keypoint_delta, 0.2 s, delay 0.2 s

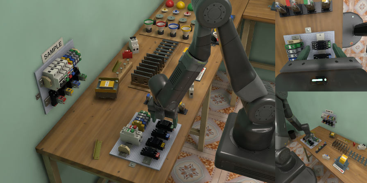R 77 1008 1044, 9 98 20, 91 0 -41, 79. Base. Camera 1058, -2 63 78, 100 3 0

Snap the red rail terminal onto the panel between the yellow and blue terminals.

R500411500 B500500500
